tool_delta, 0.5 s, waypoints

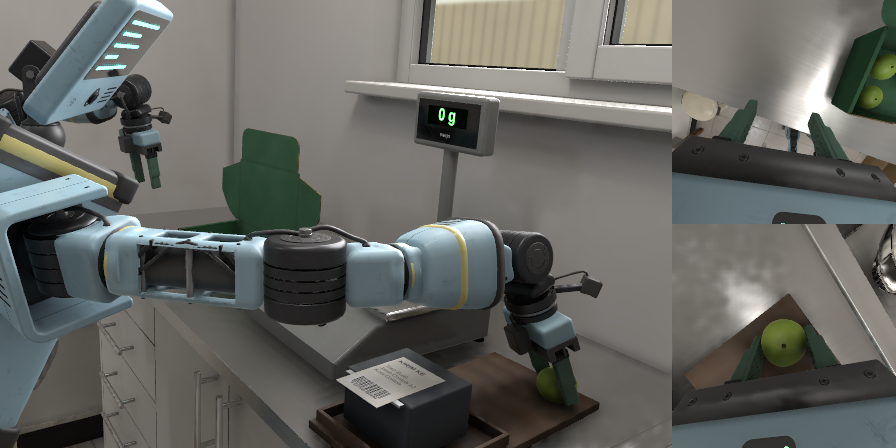R 342 432 813, 40 92 1, 22 -8 -97, 52. L -429 294 1456, 12 99 12, 69 0 -73, 69. Base. Camera 464, 1 25 97, 100 -5 0

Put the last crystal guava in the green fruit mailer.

R516504463500500500496
